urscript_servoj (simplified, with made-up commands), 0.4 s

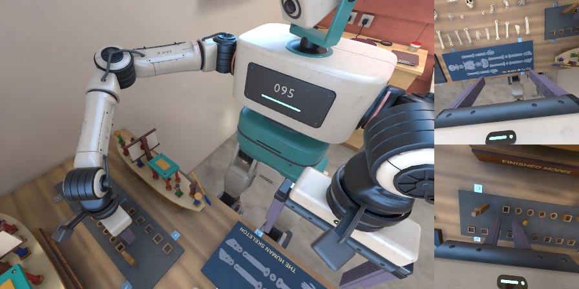R joints 94 30 -113 76 -81 70 45, 545 -194 37, 0 0 -100, -1 -100 0, 31. L joints 106 48 -82 117 -71 103 -108, 371 190 266, 0 0 -100, 0 -100 0, 128. Torso joints 330. Base. Camera 560 134 644, -55 -42 -72, -63 78 3
right: servoj([1.6351, 0.5173, -1.9800, 1.3293, -1.4159, 1.2172, 0.7816])
right: rq_move(194)
left: servoj([1.8575, 0.8444, -1.4273, 2.0416, -1.2311, 1.7959, -1.8907])
left: rq_move(0)
set_torso([0.330])
set_base([0.000, 0.000, 0.0000])

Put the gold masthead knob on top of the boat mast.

right: servoj([1.6543, 0.5979, -1.9781, 1.3545, -1.4157, 1.2332, 0.7250])
set_base([0.000, 0.000, -0.0003])
